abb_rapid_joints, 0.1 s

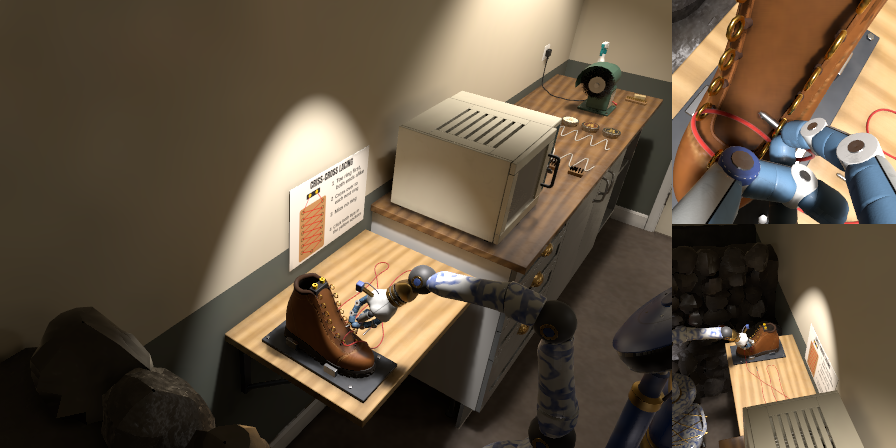R joints 17 7 13 95 19 40 78, 622 10 929, 64 18 -74, 4 -98 -21, 12, tips 0 28 101, 4 4 146, -7 3 146. Torso joints 257. Base. Camera 121 1125 2038, 38 -75 -54, -87 -48 5
MoveAbsJ [17.0,7.3,13.2,94.7,18.5,39.7,77.8], vmax, fine, tool0;
g_MoveTo 12.3;
Set_thumb [0.0,28.5,101.4];
Set_index [4.4,4.1,145.6];
Set_middle [-7.3,3.1,145.9];
Set_torso [256.9];
Set_base [0.0,0.0,0.0];

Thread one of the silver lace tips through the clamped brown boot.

g_MoveTo 0.0;
Set_thumb [0.0,28.4,101.9];
Set_index [-3.5,2.2,141.6];
Set_middle [1.4,2.0,141.5];
Set_base [-0.1,0.0,0.0];
